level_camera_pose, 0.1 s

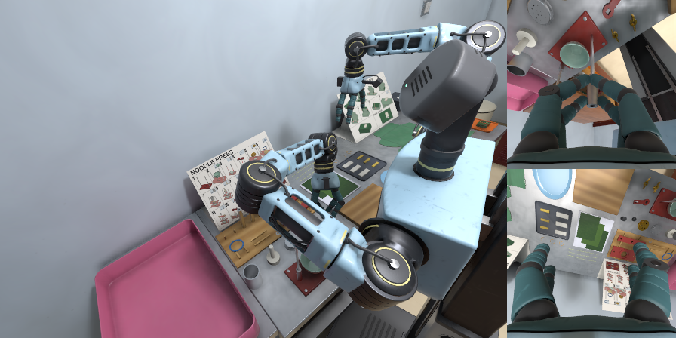R 286 428 818, 0 100 0, -64 0 -77, 112, tips 19 -66 131, 19 66 131, -19 66 131, -19 -66 131. L 131 611 519, -3 89 -45, 100 -1 -9, 0, tips 19 4 131, 19 -9 130, -19 -13 131, -19 16 131. Base. Camera 832, -11 61 79, 98 17 0
R571607455500600500436500423112t500500500i500500500m500500500r500500500 L533653380497589455600499491000t500500500i500500500m500500500r500500500 B500500500

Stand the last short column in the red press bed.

R571607454500600500436500423112 L533664380497589455600499491000t500497499i500503499m500505498r500494498
